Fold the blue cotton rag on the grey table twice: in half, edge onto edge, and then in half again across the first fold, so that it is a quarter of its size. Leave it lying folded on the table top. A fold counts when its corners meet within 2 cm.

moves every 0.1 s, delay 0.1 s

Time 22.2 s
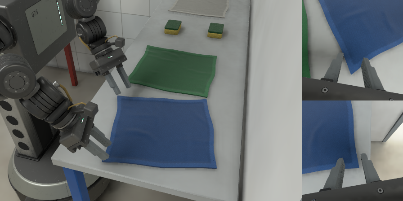C540 R472643372558582499498500400034e378588346 L479643436545580460433500425037e471554509

R500501500 L500501500
R500507500 L501507501
R501514500 L501514501
R501517500 L501516500500499500500
R500515500 L501514500
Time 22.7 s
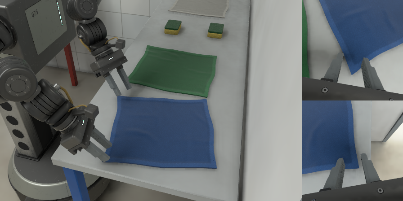C540 R473646371558581499498500400034e378589346 L479646436545580460434500425037e471556509

R500510500 L501509500
R499506501 L500506501
R500504501
R499504500 L500503500
R499504500 L500503500
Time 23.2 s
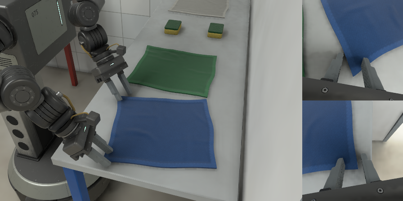C540 R473650372558581499498500400034e378591346 L479650436546579460434500425038e472559507

L500503500
hold
hold
R500504502499500501489 L498503498501500500487
R500504505499500501478 L496503495501500500475
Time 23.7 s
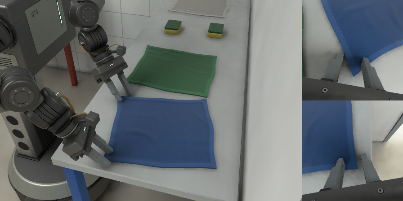C540 R473650372559581499497500400034e377591346 L479650436546579460434500425037e472559507

R500504507 L495503494
R500504505500500501492 L496503495501500500490e500507495
R500504505500500501494 L496503496501500500494
R500504504 L497503496501500500495
hold
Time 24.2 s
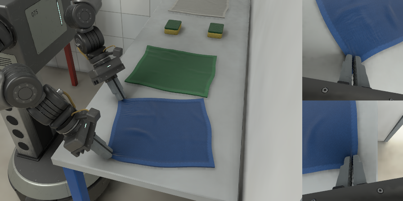C540 R473650375559581499497500400005e379591346 L477650434546579460434500425004e471561505

R501502501 L499501498
R503493500 L502492499
R507481500500500501490 L506480499500501501490
R513466500 L513466499
R517457500 L517457500
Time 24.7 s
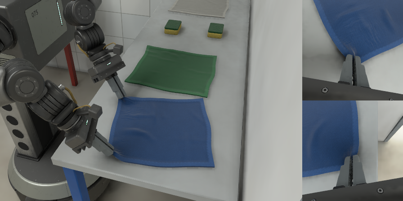C540 R474646375558581499497500400004e381589346 L478646433546579460434500425004e471559505

R522453500 L521454500
R525455499e523473509 L525454499
R529460499499500501500e526472511 L528459498
R528467499e525476511 L528466498
R519480500 L519480499
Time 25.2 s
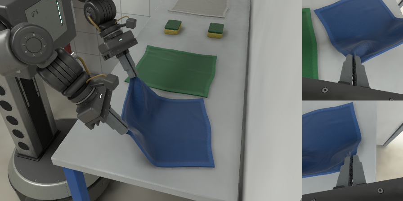C540 R486625374557582499498500400004e391577350 L489624432545580460434500425004e472549515

R508491500
R501499499
L499500499
hold
R502500501 L502499501
